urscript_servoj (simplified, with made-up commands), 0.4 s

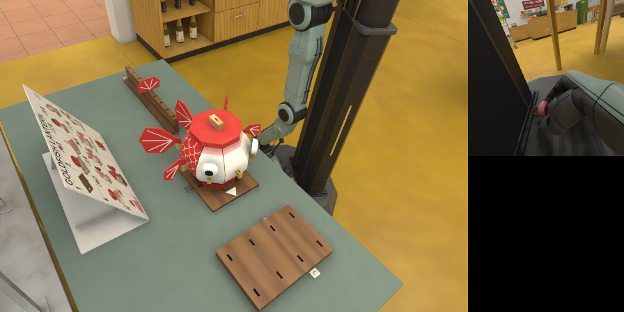R joints 60 -10 43 -2 -91 -121, -10 48 286, -72 14 -68, 20 98 0, 22, tips 20 28 149, 20 85 150, 8 53 80, -13 49 72. Torso joints 425. Base. Camera 488 1043 1584, -13 -67 -73, -99 12 6
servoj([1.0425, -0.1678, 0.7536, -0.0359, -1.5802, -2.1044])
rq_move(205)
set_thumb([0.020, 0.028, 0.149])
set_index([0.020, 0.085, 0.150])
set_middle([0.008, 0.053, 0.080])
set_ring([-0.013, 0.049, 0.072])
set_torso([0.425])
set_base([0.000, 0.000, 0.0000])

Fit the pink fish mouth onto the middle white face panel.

servoj([1.0425, -0.1532, 0.7197, -0.0360, -1.5607, -2.1038])
rq_move(238)
set_thumb([0.021, 0.038, 0.147])
set_index([0.021, 0.074, 0.148])
set_middle([0.008, 0.053, 0.076])
set_ring([-0.013, 0.050, 0.069])
set_torso([0.438])
